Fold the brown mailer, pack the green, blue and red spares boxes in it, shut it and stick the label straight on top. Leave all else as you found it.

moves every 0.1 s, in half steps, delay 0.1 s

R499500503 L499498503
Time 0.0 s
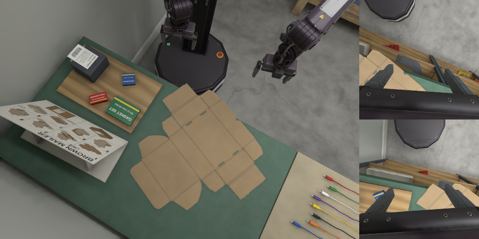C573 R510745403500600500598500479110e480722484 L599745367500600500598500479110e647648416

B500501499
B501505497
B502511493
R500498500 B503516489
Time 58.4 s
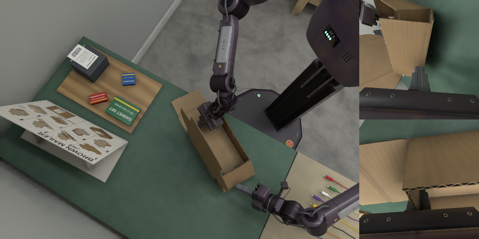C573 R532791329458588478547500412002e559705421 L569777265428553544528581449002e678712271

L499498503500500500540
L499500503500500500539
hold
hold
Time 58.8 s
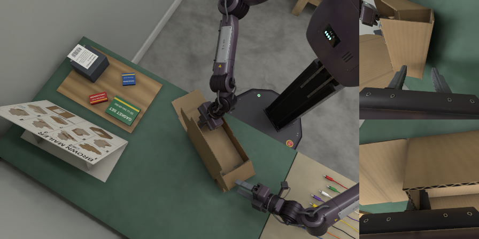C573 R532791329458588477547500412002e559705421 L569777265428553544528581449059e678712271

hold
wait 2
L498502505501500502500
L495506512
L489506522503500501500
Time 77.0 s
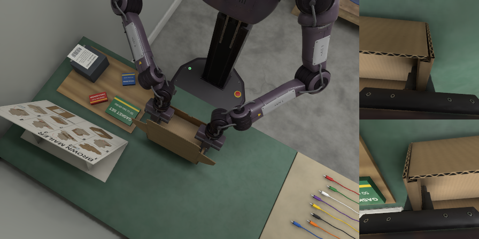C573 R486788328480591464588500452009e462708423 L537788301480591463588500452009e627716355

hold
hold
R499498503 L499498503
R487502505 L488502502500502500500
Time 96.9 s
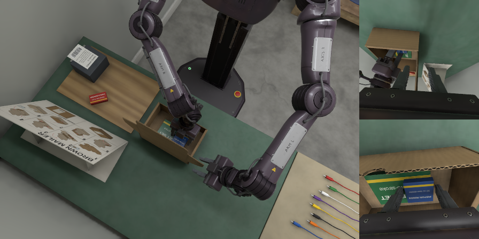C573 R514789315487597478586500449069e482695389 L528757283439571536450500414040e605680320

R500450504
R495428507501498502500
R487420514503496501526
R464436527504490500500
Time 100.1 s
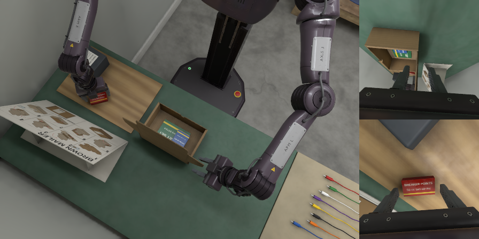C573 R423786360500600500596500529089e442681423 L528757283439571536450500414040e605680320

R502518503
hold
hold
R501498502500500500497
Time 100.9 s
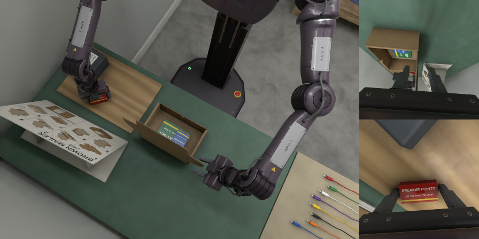C573 R423791360500600500596500529089e443683422 L528757283439571536450500414040e605680320

R504496503500500500497
hold
R501498502500500500497
hold
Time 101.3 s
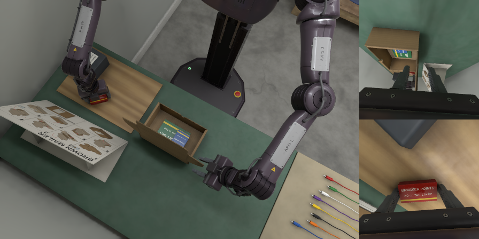C573 R423791360500600500596500529083e443683422 L528756283439571536450500414040e605680320

R504498503500500500497
R504498503
R502498503500500500497
hold
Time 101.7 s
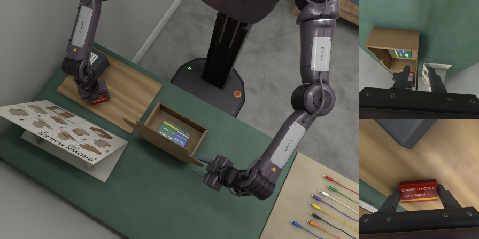C573 R423791360500600500596500529077e443683422 L528757283439571536450500414040e605680320

R501498502498500501497
hold
hold
R502494503
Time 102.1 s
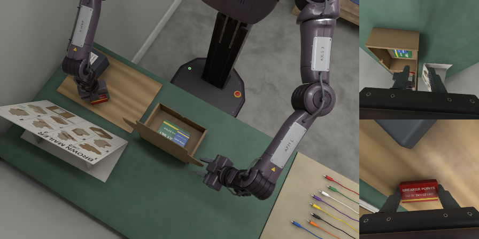C573 R423791360500600499596500529074e443683422 L528756283439571536450500414040e605680320

R502476503
R501452502e487476501
R503428501e482462508
R504416503
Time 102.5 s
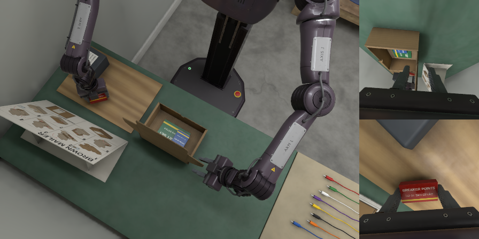C573 R423786360500600500596500529073e441680424 L528757283439571536450500414040e605680320

R502442503
hold
R503498501502500499500
hold
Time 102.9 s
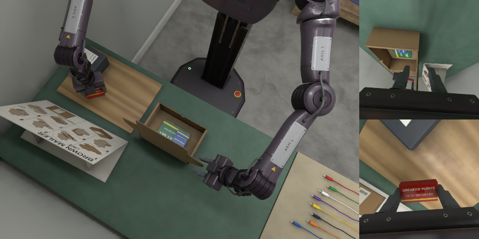C573 R423774361500600499596500529073e438675427 L528756283439571535450500414040e605680320

hold
R550488486500488500500
R596480472500474500500
R615476464500470500500
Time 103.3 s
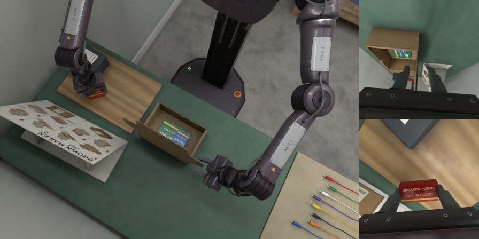C573 R427774359500600500595500532073e438675427 L528757283439571536450500414040e605680320

R615476464500470500500
R613480460500470500500
R608484460500470500500e524496441
R605488458500470500500e530486431
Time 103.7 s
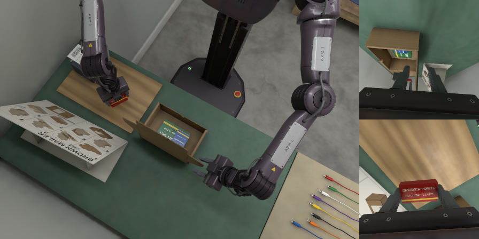C573 R451769351500600500585500553073e441676420 L528757283439571536450500414040e605680320

R601490455500470500500e539490426
R599496452500472500500e550500424
R598500450500472500500
R594502448499472498500
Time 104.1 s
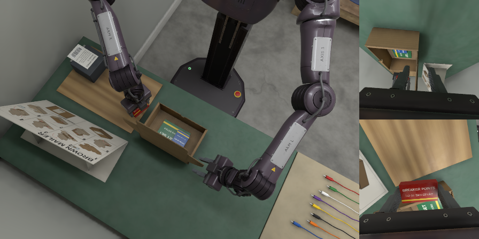C573 R474768340500600500571500571073e449674405 L528757283439571536450500414040e605680320

R590506448500472500500
R577518457500476500500
R559532467498482501500
R532554480497488499500
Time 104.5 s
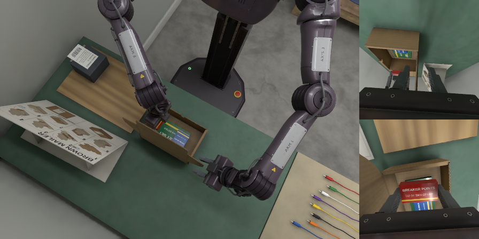C573 R493770328500600501555499584073e463676391 L528757283439571536450500414040e605680320

R510568490
R499566498
R498552501500500500500
R499536503
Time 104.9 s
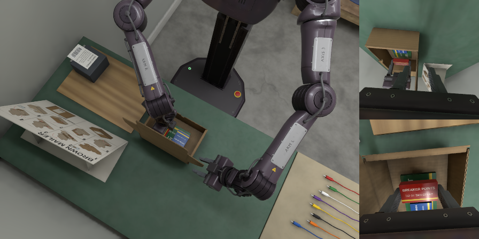C573 R497783325500600500550500586073e472682387 L528757283439571536450500414040e605680320

R501520502498500501512
R500508504
R498500505
hold
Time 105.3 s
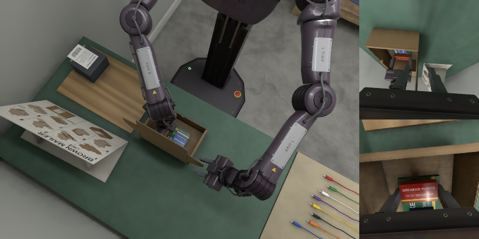C573 R498789324500600500550500586074e476685387 L528757283439571536450500414040e605680320

hold
hold
R499494503
R500474504
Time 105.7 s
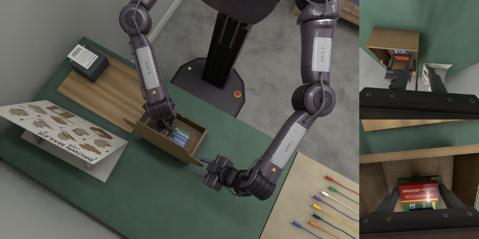C573 R497789325500600500550500586085e475685387 L528757283439571536450500414040e605680320

R500448504
R495426507498500497500
R486414512495500491497
R464418518490500483500
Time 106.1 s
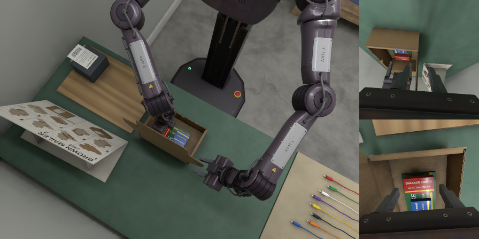C573 R497777325501600498550501587085e470681388 L528757283439571536450500414040e605680320

R445428521486500471500
R429438525481500462500
R421442526477500458497
R417444528476500456500
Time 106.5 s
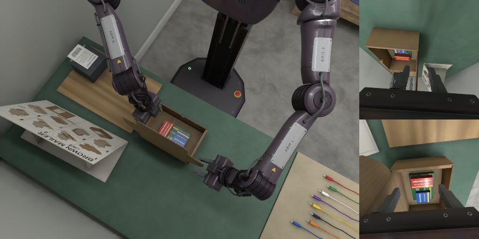C573 R484762329523596487550500586080e450676405 L528757283439571536450500414040e605680320

R417442528476500456497
R420444524475500459500
R424448515476500461497
R438464496483500470500
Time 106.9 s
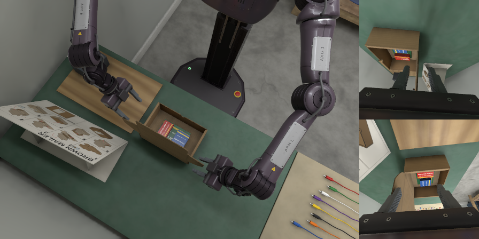C573 R466750335551580470550500586074e438674427 L528756283439571535450500414040e605680320

R456484474489500481497
R480506456
R498520451499500498497
R519530460
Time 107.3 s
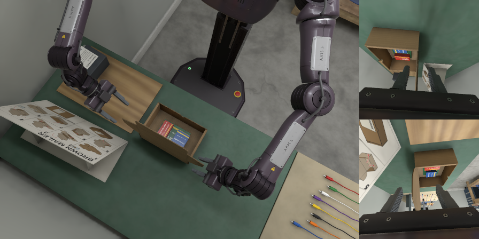C573 R457748328561571464550500587068e439674423 L528757283439571535450500414040e605680320

R533536473
R533534486
R523524492
R512512498
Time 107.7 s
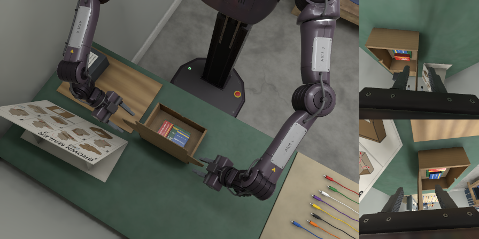C573 R463755322561571465550500587068e444677415 L528756283439571535450500414040e605680320

hold
hold
hold
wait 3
R503498505
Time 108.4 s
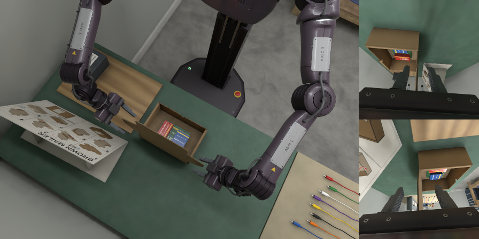C573 R464756321561571464550500586068e445678414 L528756283439571536450500414040e605680320

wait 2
R502498503
hold
R502498503500500500460 L501498506500500500460
R502498503500500500460
R502498503500500500460
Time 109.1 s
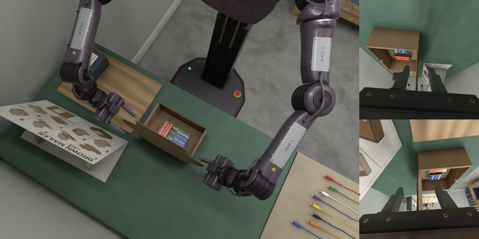C573 R464756321561571464550500586068e445678414 L528757283439571536450500414040e605680320

R502498503500500500460
R502498503500500500460
R502498503500500500467
hold
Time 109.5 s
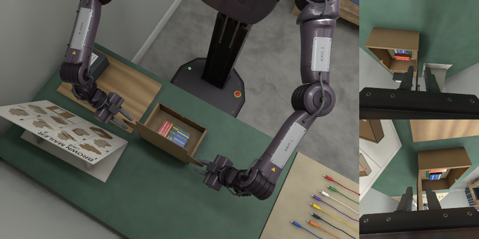C573 R463756322561571465550500586022e445678414 L528757283439571536450500414016e605680320

hold
hold
hold
R505498504500506500500 L503498510500494500500
R507498508500518500500 L503498514500484500500
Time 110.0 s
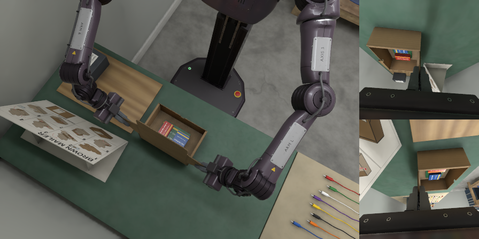C573 R464756322561571465550500587002e445678414 L528757283439571536450500414002e605680320

R511500512500530500500e481520561 L506500519500470500500
R516500516500540500500 L506500524500460500500
R516500516499546498500 L506500527501454502500
R517500514499548498500 L502500524501452502500
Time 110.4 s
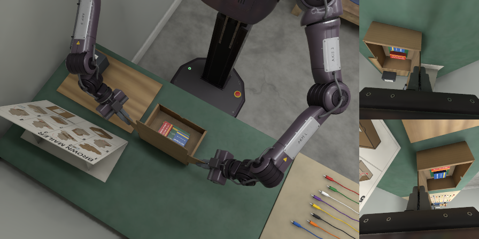C573 R465756323552571453567500574002e441682428 L529756286433571522469499405002e623687326

R517500509499548498500 L498500522503452501500
R518500508499548498500 L497498520503452501500
R518498508499548498500 L496498521501450502500
R520498507499548498500 L496500521500452500500
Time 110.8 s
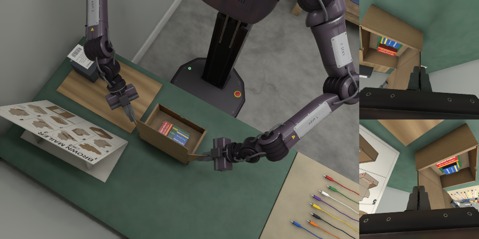C573 R468756326531571437589501545002e440687443 L530756290430571496505499400002e639692336

R519498505499548498500 L493498520500452500500
R520498503500546500500 L492500518501452502500
R519500501500546500500e513522490 L491500517501452502500
R521500500499548498500 L491498517500454500500
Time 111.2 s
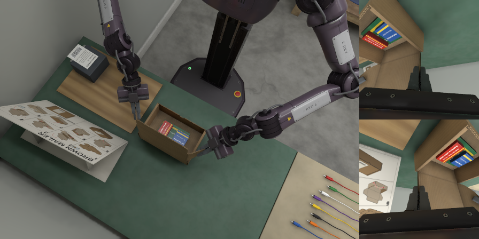C573 R472756327507571430600501510002e442691447 L529756294436571471541500409002e644696342

R520500498500548500500 L488498516500454500500
R519500496500546500500 L487500514501452502500
R519500496498544501500 L487500514499454503500e463532507
R517500497498544501500 L487500514498456501500e458526498
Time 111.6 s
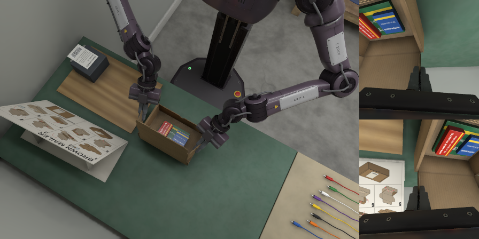C573 R476756326481571432596500473002e447698443 L526756297451571449571500430002e640703346

R516502500492536502500 L490502515494464506500e464508485
R515508506482520508500e494480453 L498508517483478511500
R514512513476510514500e489468447 L504512519478490514500
R513514516474502515500e498474439 L508514518475498516500
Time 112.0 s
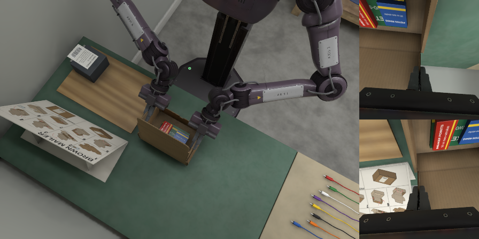C573 R479757326461565435586500448002e449699434 L525757300463565434588500452002e633704343

R511516517473498517500e512484431 L510516517472500516500
R510518517471498518500e529498429 L510518517470502517500
R507522517466496521500e553532448 L511522517467502518500
R509524516463496523500e569566484 L511524517463502520500
